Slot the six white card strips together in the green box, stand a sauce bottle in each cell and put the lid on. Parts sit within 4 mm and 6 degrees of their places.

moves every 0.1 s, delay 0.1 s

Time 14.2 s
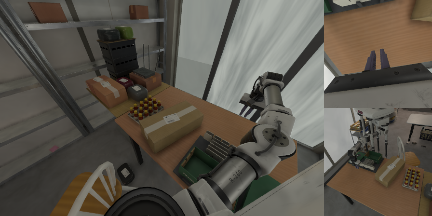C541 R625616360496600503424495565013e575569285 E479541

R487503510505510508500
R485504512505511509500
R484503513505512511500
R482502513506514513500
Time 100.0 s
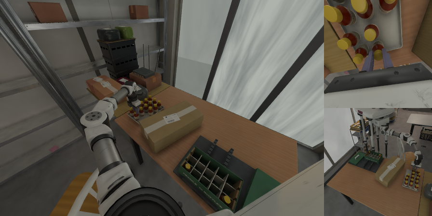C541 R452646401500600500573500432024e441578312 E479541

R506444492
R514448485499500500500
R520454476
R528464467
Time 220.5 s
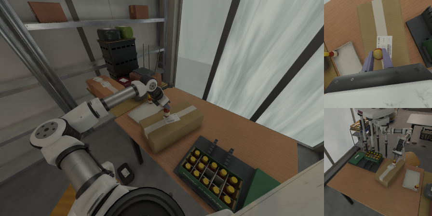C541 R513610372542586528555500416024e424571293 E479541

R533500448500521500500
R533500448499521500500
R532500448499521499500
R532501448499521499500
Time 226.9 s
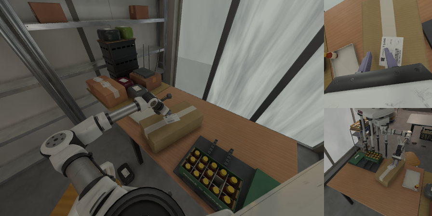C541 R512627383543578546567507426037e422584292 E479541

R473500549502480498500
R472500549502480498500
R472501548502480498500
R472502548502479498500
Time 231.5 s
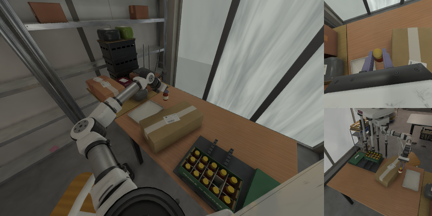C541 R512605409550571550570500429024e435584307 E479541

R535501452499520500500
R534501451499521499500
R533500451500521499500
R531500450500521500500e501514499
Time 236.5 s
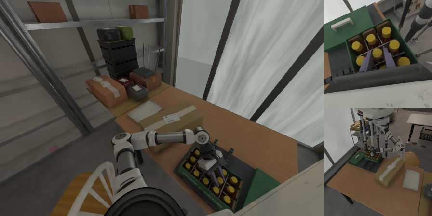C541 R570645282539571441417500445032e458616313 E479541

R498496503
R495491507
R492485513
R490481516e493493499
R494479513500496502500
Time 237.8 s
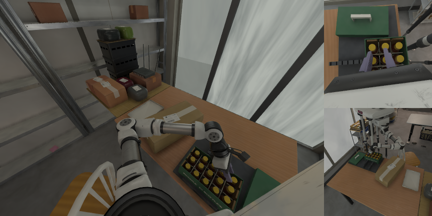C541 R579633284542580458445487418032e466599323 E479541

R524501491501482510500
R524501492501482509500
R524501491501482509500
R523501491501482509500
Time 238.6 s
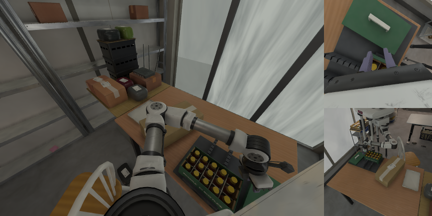C541 R599634276533593481496481402032e501583331 E479541

R523500491501482509500
R522500490501482509500
R522501491501482509500
R523503490501482510500
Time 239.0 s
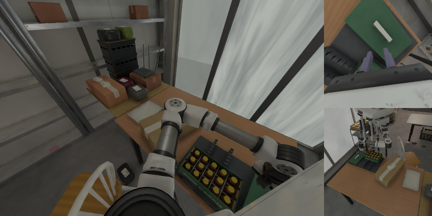C541 R608634272524597490524484404032e519577328 E479541

R522504490501483510500
R521506490502483509500
R520509491502482509500
R517513492501483509500
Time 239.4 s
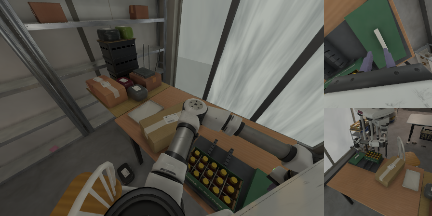C541 R617636268512599497549491413032e537573322 E479541

R511517495501485508500
R505515497501489506500
R501508499500494503500
R500502500
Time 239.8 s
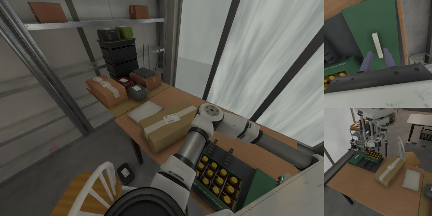C541 R622642266500600500567500426032e547575316 E479541

hold
hold
hold
R500512500e499509501
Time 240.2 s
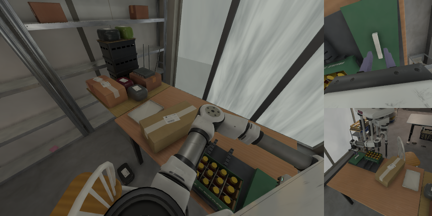C541 R622642266500600499568500427032e548575316 E479541

R499525500500499500500e500516501
R499531500
R500527500500500500478
R500517499
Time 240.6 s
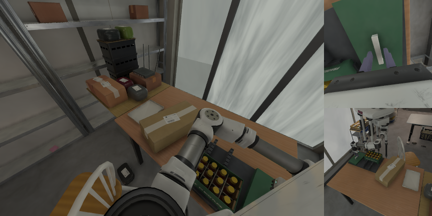C541 R622652266500600499569500427032e548580315 E479541

hold
R500501500
hold
hold
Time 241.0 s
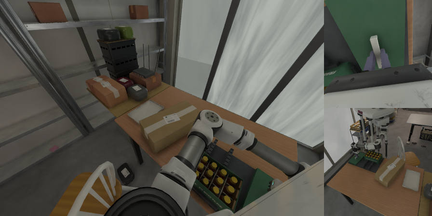C541 R622655266500600499568500427015e548582315 E479541

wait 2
R500491500500500500494
R500479500500500500504
R500465501
R500458501
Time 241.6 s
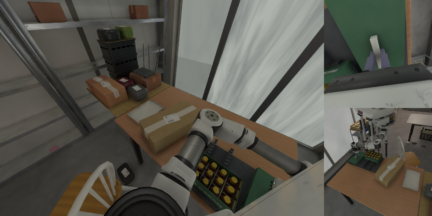C541 R622651266500600499568500427015e548580315 E479541

R501455500
R499457500500501500500
R492465503500507500500
R484475507500515500500
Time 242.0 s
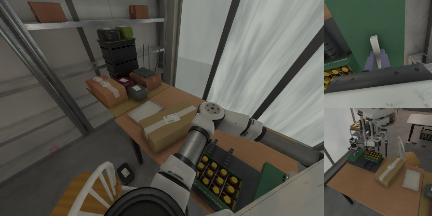C541 R622633266500600499568499427015e547571316 E479541

R477485510500519501500
R474491511500519500500
R471496511500519500500
R471498512500520500500
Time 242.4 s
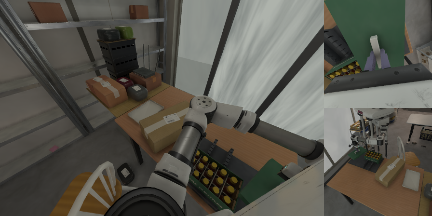C541 R614626269500600499549499413015e539567320 E479541

R471499512500520501500e472506513
R471500512500519501500
R470501512500519500500
R470500512500519500500
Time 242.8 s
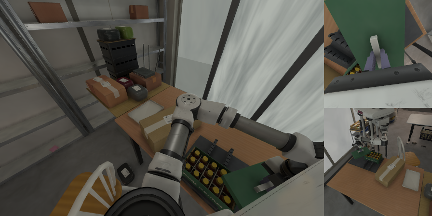C541 R602625274500600499523499403015e527569325 E479541

R470500512500519500500
R471500512500519501500
R471500512500519501500
R471500512500519500500
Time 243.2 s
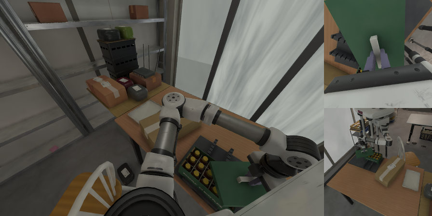C541 R589625279500600499495499400015e514570329 E479541

R471500512500519500500
R471500512500519500500
R471500512500519501500
R471501512500520501500
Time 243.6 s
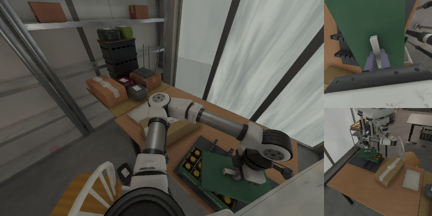C541 R577625284500600499468499405015e500572331 E479541

R471502512500520500500
R472504512500519500500e465511497
R476508510500517500500
R482511507500514500500
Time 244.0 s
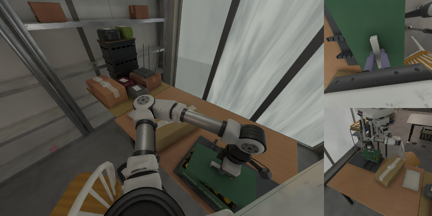C541 R565626289500600499443499418015e485575330 E479541

R490508503500508500500
hold
hold
hold
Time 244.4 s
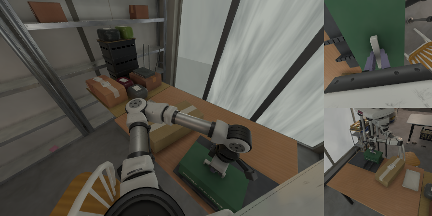C541 R560629291500600499432499426015e479578329 E479541

hold
R500503501
R500506501
R500510500
R500513500
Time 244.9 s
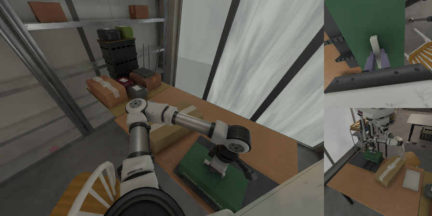C541 R560630291500600499433499426015e479578329 E479541

R500515500
R500515500
R500512500
R500508500
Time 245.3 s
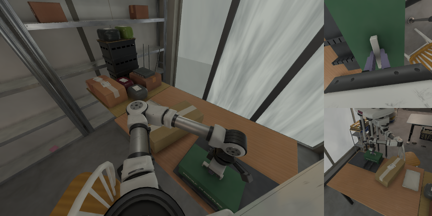C541 R560636291500600499433499426015e478581329 E479541

R500504500
hold
hold
R500502500500500500525
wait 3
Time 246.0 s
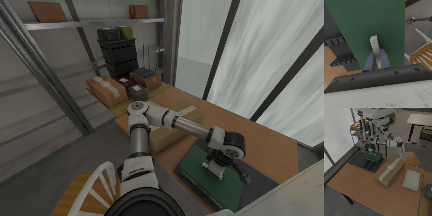C541 R560638291499600500433499426015e479582329 E479541

hold
hold
R500497500
R500485500
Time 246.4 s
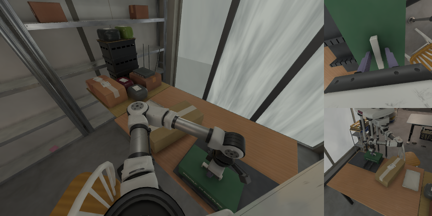C541 R560638291499600500433499426040e479582329 E479541

R500472500500500500540
R500463500500500500540
R500459500500500500540e502482500
R500459500500500500540e502483500
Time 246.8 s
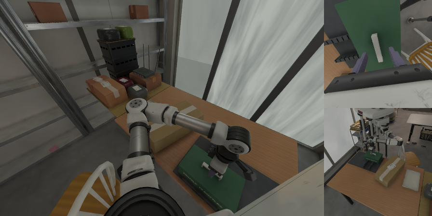C541 R560628291500600500433499426069e479577329 E479541

R500463500500500500527e503482499
R500472500e501475497
R500481500e499471495
R500491500e497479496
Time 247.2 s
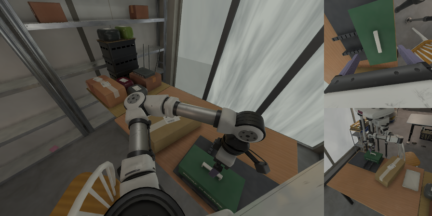C541 R560613291500600500432500426110e479568329 E479541

R500497500
hold
hold
hold
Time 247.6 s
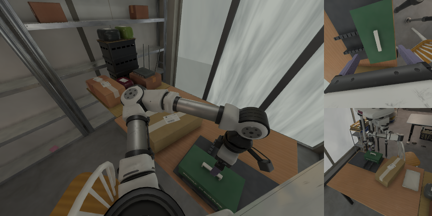C541 R560611291500600500433500426110e479563328 E479541

hold
hold
hold
hold
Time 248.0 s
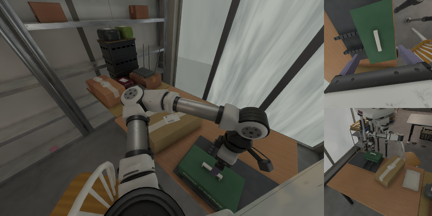C541 R560611291500600500433500426110e479563328 E479541

hold
hold
hold
hold
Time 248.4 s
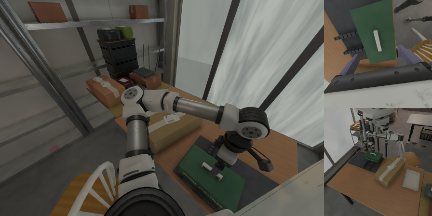C541 R560611291500600500433500426110e479563328 E479541

done
